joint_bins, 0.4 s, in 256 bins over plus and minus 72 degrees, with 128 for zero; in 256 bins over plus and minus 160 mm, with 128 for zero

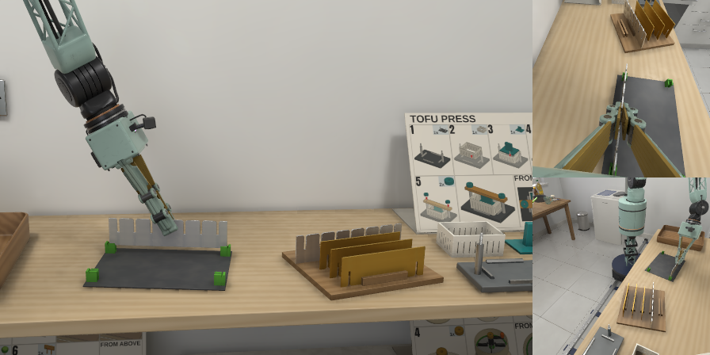R joints 74 52 103 -69 26 122, 142 -871 74, -32 -36 -88, -74 67 0, 2. Torso joints 227. Base. Camera -1032 -111 553, 72 -64 -26, -66 -75 2

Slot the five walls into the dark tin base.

128 130 128 125 127 132 1 128 128 128 128
